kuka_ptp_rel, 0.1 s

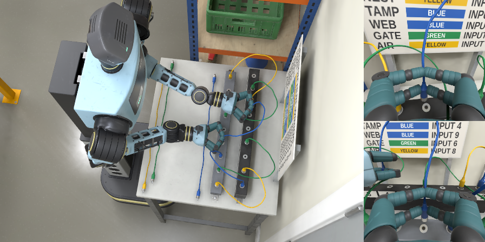R joints -24 -5 -30 86 46 36 34, 427 -38 110, 100 3 -5, 3 -100 2, 0, tips 19 -4 107, 19 6 108, -19 11 107, -19 -11 107. L joints -15 -5 -19 92 50 15 31, 523 81 158, 99 -11 -4, -11 -99 -1, 0, tips 19 4 107, 19 -5 106, -19 -12 107, -19 10 107. Torso joints 881. Base. Camera 406 -585 1849, -9 32 -94, 99 14 -4

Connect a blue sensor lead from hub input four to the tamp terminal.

R: PTP_REL {A1 0.11, A2 -0.04, A3 0.07, A4 0.02, A5 0.22, A6 -0.44, A7 0.15}
L: PTP_REL {A1 0.01, A2 0.11, A3 -0.15, A4 -0.17, A5 -0.05, A6 0.24, A7 0.17}
